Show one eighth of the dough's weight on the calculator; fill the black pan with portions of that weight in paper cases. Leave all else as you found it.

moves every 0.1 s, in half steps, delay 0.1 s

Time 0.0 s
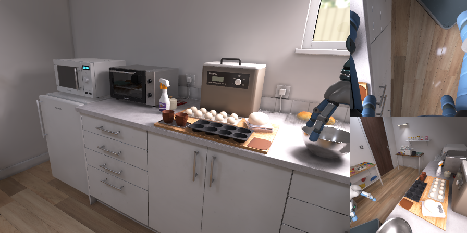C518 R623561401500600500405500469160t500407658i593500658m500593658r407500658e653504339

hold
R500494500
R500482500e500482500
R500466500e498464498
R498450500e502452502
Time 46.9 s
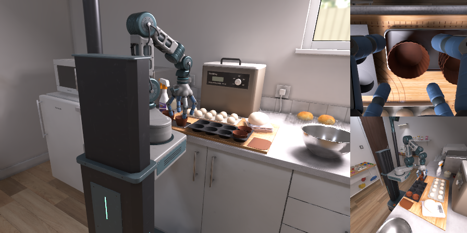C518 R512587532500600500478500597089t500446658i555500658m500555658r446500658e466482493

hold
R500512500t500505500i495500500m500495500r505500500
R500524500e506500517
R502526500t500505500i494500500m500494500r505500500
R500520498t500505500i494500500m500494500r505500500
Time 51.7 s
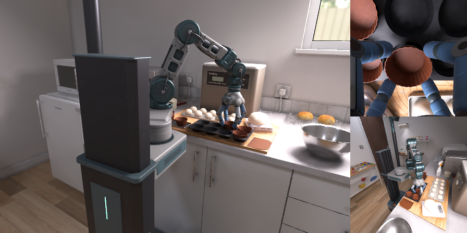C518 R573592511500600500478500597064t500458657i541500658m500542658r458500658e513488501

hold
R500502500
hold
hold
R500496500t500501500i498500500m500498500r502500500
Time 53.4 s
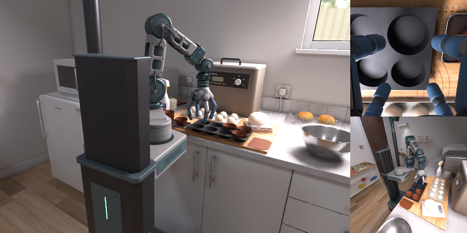C518 R531588525501600500478500598090t500446657i555500658m500555658r446500658e478482498

R391502537
R414502529
R443500519
R474500510
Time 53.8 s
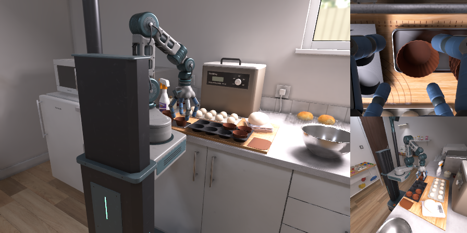C518 R513589531501600500478500598090t500446657i555500658m500555658r446500658e467482494

hold
hold
hold
hold
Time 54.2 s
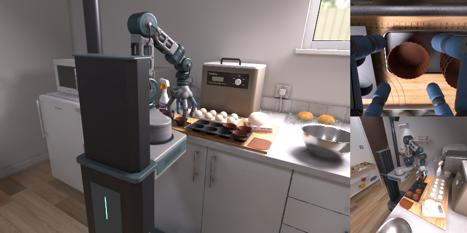C518 R512589531500600500478500597090t500446657i555500658m500555658r446500658e466482494

hold
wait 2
R502512500t500505500i495500500m500495500r505500500
R502524502
R500526502t500505500i495500500m500495500r505500500e510504516
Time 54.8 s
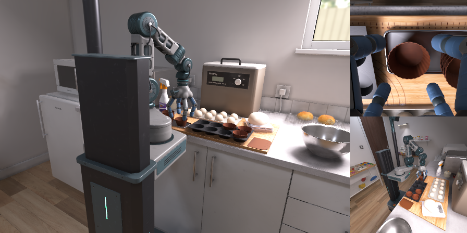C518 R512590531500600500478500597085t500448657i553500658m500553658r448500658e468482495

R500520500t500505500i494500500m500494500r506500500e503504512
R498510498t500505500i495500500m500494500r506500500
Rt500505500i494500500m500494500r506500500
Rt500505500i494500500m500494500r506500500
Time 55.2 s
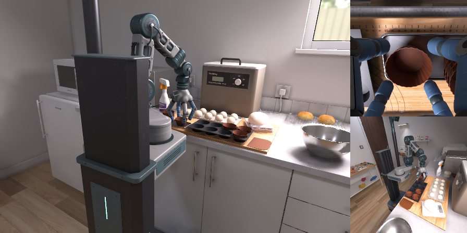C518 R512594532500600500478500597073t500454658i547500658m500546658r454500658e469482497

Rt500505500i494500500m500494500r506500500
Rt500505500i494500500m500494500r506500500
Rt500501500i497500499m500496499r504500499
hold
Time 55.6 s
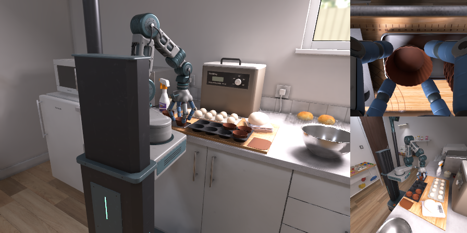C518 R512594532500600500478500597064t500458658i542500658m500542658r459500658e469482497

R500498500t500501499
R502482500i497500499m500497499r503500499
R505462497
R521448485
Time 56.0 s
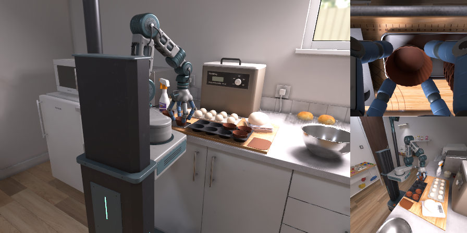C518 R512591532500600500478500597065t500458657i542500658m500542658r459500658e467482495

R542446470
R569464452
R590486437
R601500428
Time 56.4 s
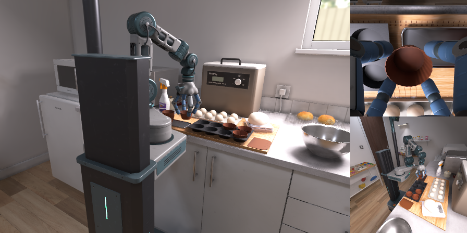C518 R522582524500600500478500597065t500458657i542500658m500542658r459500658e469482494

R604502425
R602502426
R603502428
R601502428
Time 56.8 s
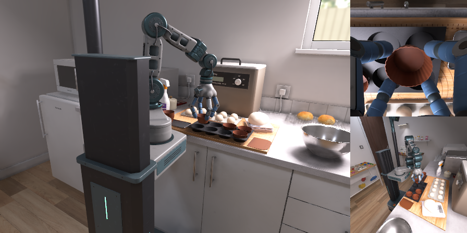C518 R544583509499600500477500597065t500458657i542500658m500542658r459500658e485482497

R595500432
R574500447
R549500464
R525500484
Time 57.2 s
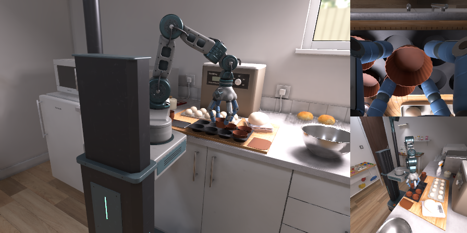C518 R562583496499600500478500597065t500458657i542500658m500542658r459500658e499484496

hold
R500500500
hold
hold
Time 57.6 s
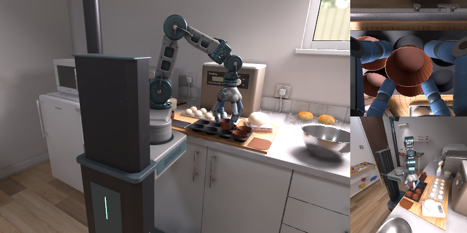C518 R564583495500600500478500597065t500458657i542500658m500542658r459500658e500484496

hold
R500510500
R500522500e507508503
R500530500e512510499
R498534500e513508501
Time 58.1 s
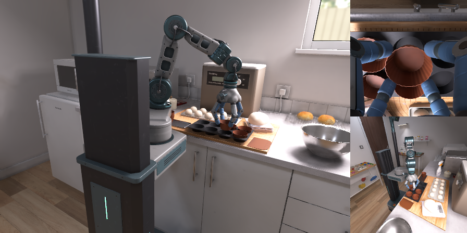C518 R564586495500600500478500597065t500458657i542500658m500542658r459500658e502485496

R500532500e515506501
R500528500e514504499
R500518500e509502502
R500510500e503502497
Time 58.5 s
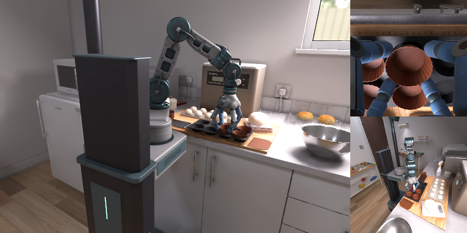C518 R563592495500600500478500597065t500458657i542500658m500542658r459500658e504486496

R500504500e500502500
hold
hold
R500498500t500501500i499500500m500499500r501500500
R500492500t500501500i501500500m500501500r501500500
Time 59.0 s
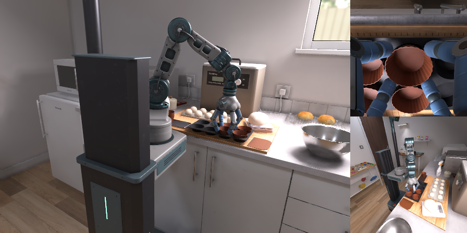C518 R564593495500600500478500597065t500458657i542500658m500542658r459500658e504486496

R500478500t500498500i502500500m500502500r498500500
R497464503t500495500i504500500m500504500r496500500
R482454512t500489500i510500500m500511500r488500500
R464452524t500490500i510500500m500511500r488500500
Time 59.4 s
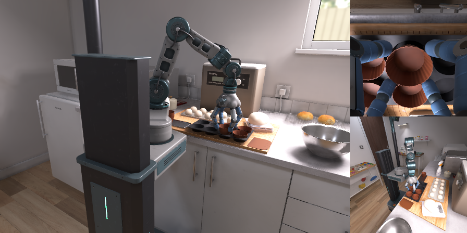C518 R563588496500600500478500597071t500454657i545500658m500545658r456500658e500485496

R438466543
R417486558r496500499
R404498567
R400500567
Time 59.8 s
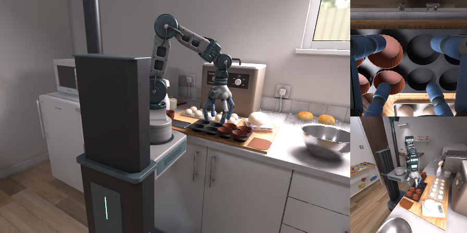C518 R549582505500600500478500597089t500446657i554500658m500554658r445500658e483483497

R400500567
R401500569
R399500570
R399500570
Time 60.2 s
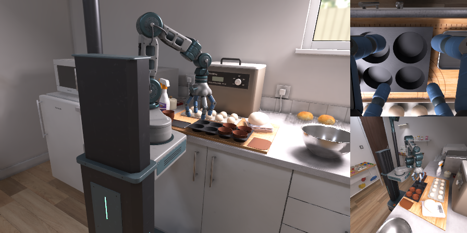C518 R528582519501600500478501598089t500446657i554500658m500555658r445500657e468482494

R399500570
R401500569
R404500567
R411500561
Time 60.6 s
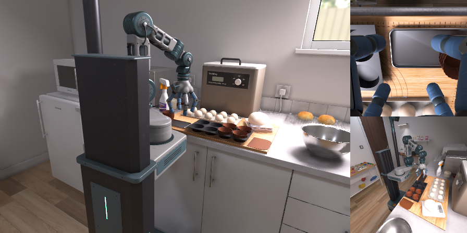C518 R507582534501600499478501598089t500446657i554500658m500555658r445500657e460482490

R432500546
R454500531
R479500517
hold
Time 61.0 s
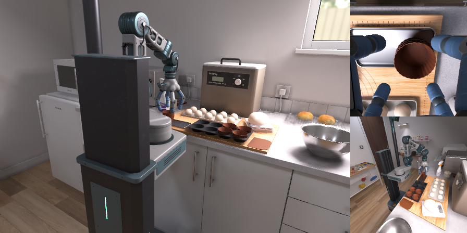C518 R494582542500600499478501597089t500446657i554500658m500555658r445500657e458482490

hold
hold
hold
R500512500t500505500i495500499m500495499r505500500
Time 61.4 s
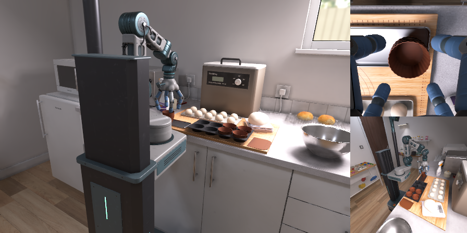C518 R494582543500600500478500597089t500446657i554500658m500555658r445500657e459482490

R500524500
R500526500t500505500i495500500m500495500r505500500
R500520500t500505500i495500500m500495500r505500500
R500512500t500505500i496500500m500495500r505500500
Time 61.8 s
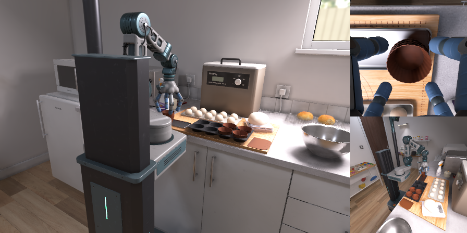C518 R494586543500600500478500597079t500451657i549500657m500550657r450500657e460482493

R500504498t500505500i495500500m500495500r505500500
Rt500505500i495500500m500495500r505500500
Rt500505500m500495500r505500500
Rt500505500i496500500m500495500r505500500
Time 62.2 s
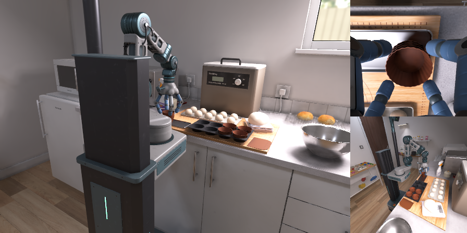C518 R494587542500600500478500597067t500458657i544500657m500544657r456500657e460482493

Rt500499500i496500500m500499500r505500500
Rt500499500i496500500r499500500
R500498500t500503499i499500499m500497499r502500499
R500482500
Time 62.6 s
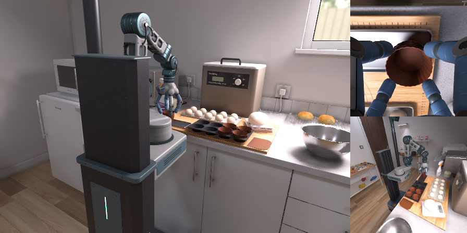C518 R494587542500600500478500597067t500458658i541500657m500544658r457500658e460482493

R502464500i499500499
R513456495t500502500i498500500
R528462490
R559478481
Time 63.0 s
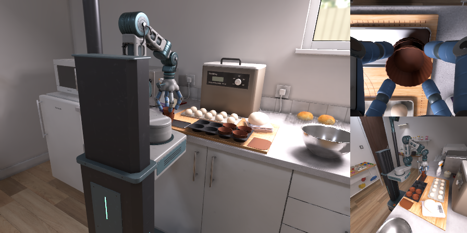C518 R495580542500600500478500597065t500459657i542500657m500543657r458500657e458482489

R586492471
R605500464
R612500461
R616500460
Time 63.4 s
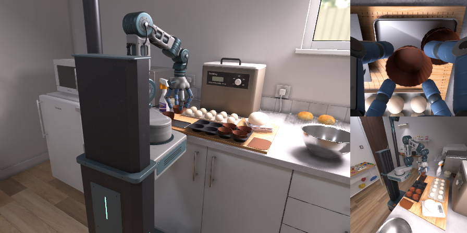C518 R516578535500600500478500597065t500459658i542500657m500543657r458500657e466482494

R616500458
R616500460
R614502460e574508527
R610508461
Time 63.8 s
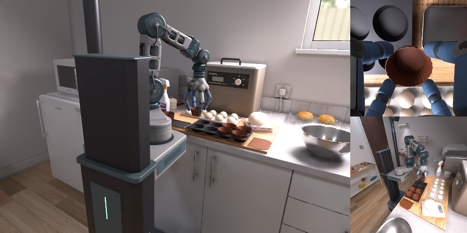C518 R538578527499600500478500597065t500459658i542500657m500543657r458500657e482483499

R598518464
R578522472
R549522483
R521512491
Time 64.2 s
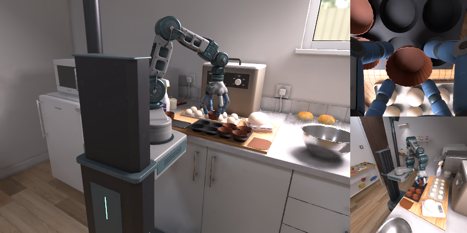C518 R557582521499600500478500597065t500459658i542500657m500543657r458500657e496485502

hold
hold
hold
hold
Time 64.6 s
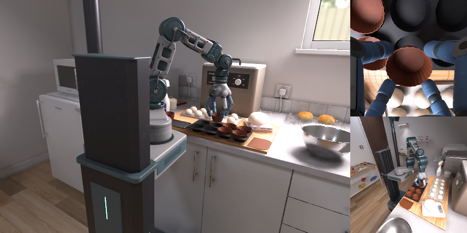C518 R558583520500600500478500597065t500459658i542500657m500543657r458500657e496485502

hold
R500510500
R498522502
R498532502
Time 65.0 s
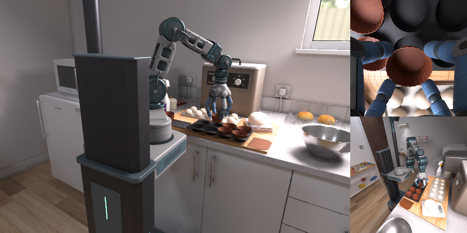C518 R558585520500600500478500597065t500459658i542500657m500543657r458500657e497486502

R498534500
R500532498
R500526500
R500518500
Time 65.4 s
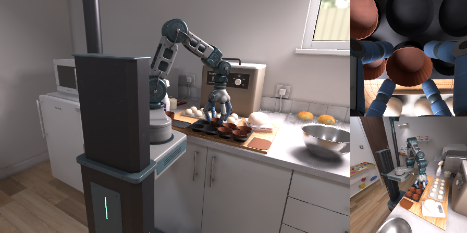C518 R558592520500600500478500597065t500459658i542500657m500543657r458500657e500487503

R500510500
R500504500
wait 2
R500498500t500501500m500498500r501500500
R500492500t500499500i499500500m500499500r499500500
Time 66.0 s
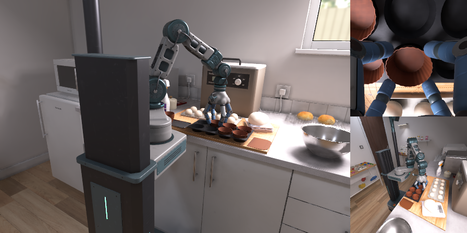C518 R558593520500600500478500597065t500459658i542500657m500543657r458500657e501487503

R498476500t500498500i502500500m500502500r498500500
R492462502t500496500i505500500m500504500r496500500
R472460510t500489500i511500500m500511500r490500500
R445468520t500489500i511500500r490500500
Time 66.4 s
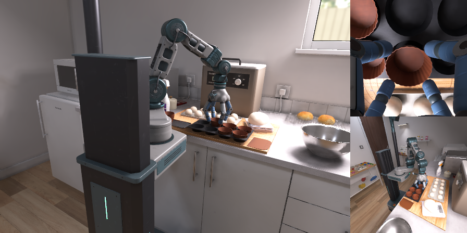C518 R557587521500600500478500597071t500455658i545500657m500546658r455500657e496485502

R411482532
R388494539
R376500542
R375500544
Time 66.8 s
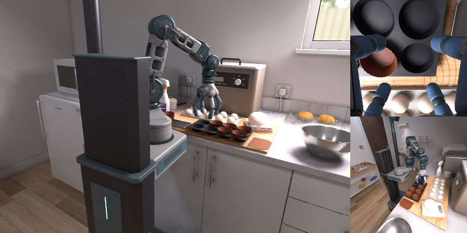C518 R537584528501600500478500597089t500446658i554500657m500554658r446500657e479483499

R375500544
R375500544
R376500542
R386500540
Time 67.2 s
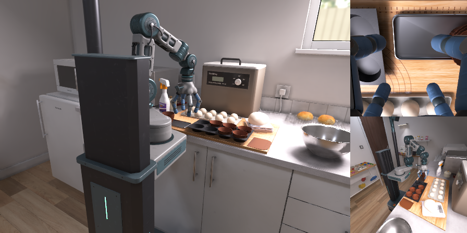C518 R511584537501600500478500598089t500446658i554500657m500554658r446500657e464482494

R410500530
R439500522
R470500511
hold
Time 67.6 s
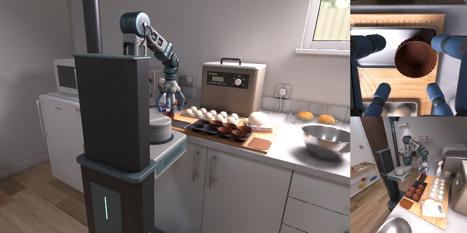C518 R494584542501600500478500597089t500446658i554500657m500554658r446500657e459482491

hold
hold
R502512500t500505500i495500500m500495500r505500500
R500524500
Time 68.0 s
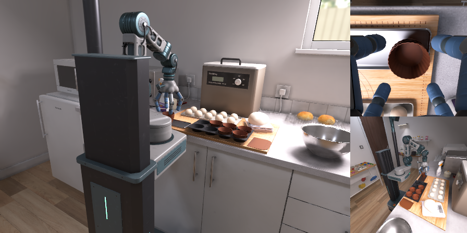C518 R494585542500600500478500597088t500447658i553500657m500554658r447500657e459482492

R500526502t500505500i495500500m500495500r505500500
R500520500t500505500i495500500m500495500r505500500
R500510500t500506500i495500500m500495500r505500500
R500504500t500506500i495500500m500495500r505500500
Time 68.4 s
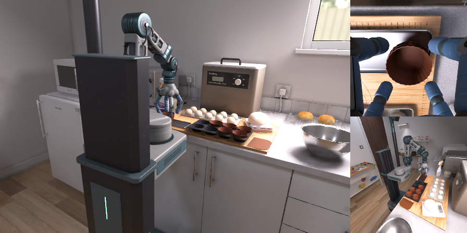C518 R494589542500600500478500597076t500453658i548500657m500548658r452500657e461482494

Rt500506500i495500500m500495500r505500500
Rt500506500i495500500m500495500r505500500
Rt500506500i495500500m500494500r505500500
Rt500500499i495500500m500499500r501500500
